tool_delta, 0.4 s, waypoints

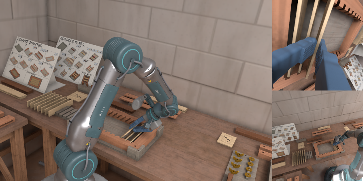R 55 698 1084, -59 74 33, -64 -67 37, 5. Base. Camera 761, 4 42 91, 99 -10 0

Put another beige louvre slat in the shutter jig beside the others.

R500500503500498500495 B500500500
